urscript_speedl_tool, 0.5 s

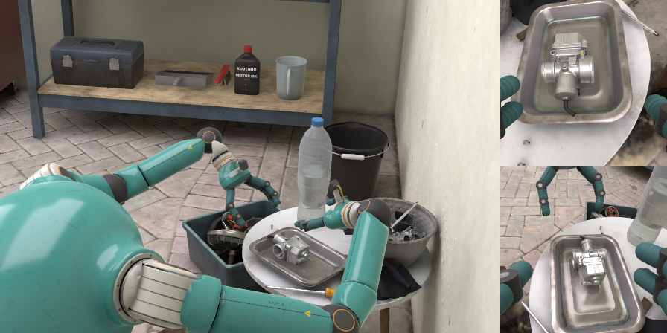R 180 914 1581, -44 46 77, 81 -17 56, 83, tips 0 -51 145, 12 49 147, -12 49 147. L 44 1013 1768, 58 65 -49, -75 18 -64, 101, tips 0 59 145, 12 -58 146, -12 -58 146. Camera 1528, 1 45 90, 100 -2 0

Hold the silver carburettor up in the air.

speedl(in_tool([0.003, 0.015, 0.079, 0.18, -0.18, -0.39]), a=5) # right
rq_move(87) # right
set_thumb([0.000, 0.000, 0.000]) # right
set_index([0.000, 0.000, 0.000]) # right
set_middle([0.000, 0.000, 0.000]) # right
speedl(in_tool([-0.006, -0.034, 0.095, -0.03, 0.00, 0.02]), a=5) # left
rq_move(52) # left
set_thumb([0.000, 0.000, 0.000]) # left
set_index([0.000, 0.000, 0.000]) # left
set_middle([0.000, 0.000, 0.000]) # left
